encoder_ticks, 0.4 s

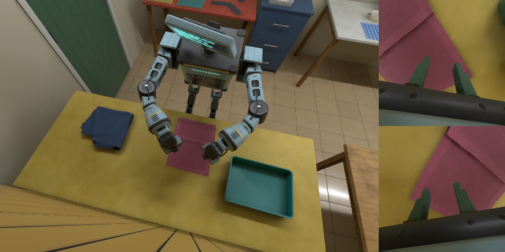R joints 117 11 -96 55 104 -92 -4, 594 -85 109, -21 5 -98, -72 67 19, 44. L joints 119 16 -102 59 109 -89 -6, 592 120 106, -22 -5 -98, 71 68 -19, 44. Torso joints 408. Base. Camera 962 65 1126, -46 -9 -88, -23 97 3
3377,2173,950,2671,3237,1006,2000,44,3407,2226,882,2718,3288,1037,1985,44,408,0,0,2048

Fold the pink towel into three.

3388,2181,917,2687,3214,1093,2176,44,3410,2236,869,2737,3248,1120,2165,44,409,0,0,2048
